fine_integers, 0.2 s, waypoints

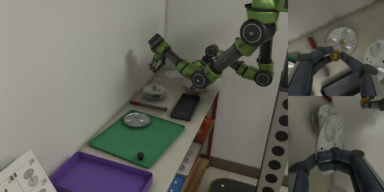R 522 -200 170, 88 21 -43, 42 10 90, 0, tips 0 -28 147, 12 -22 113, -12 -23 114. L 653 -58 220, 33 -19 -93, -50 -87 0, 11, tips 0 15 145, 12 -13 147, -12 -13 146. Base. Camera 0 1682 964, 35 -82 -45, -92 -39 2
52186,-19970,17030,13721,17297,10984,0,0,-2803,14701,1151,-2162,11301,-1151,-2295,11426,65344,-5771,21955,28881,-7747,5629,1126,0,1501,14508,1151,-1350,14675,-1152,-1321,14615,0,0,0

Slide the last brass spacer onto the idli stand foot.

52003,-15307,17063,13697,17299,11033,0,0,-1998,14507,1151,-2342,11137,-1152,-2670,11139,65330,-5715,21979,28873,-7744,5639,0,0,495,14097,1152,-613,14432,-1152,-424,14233,-1,-8,-2
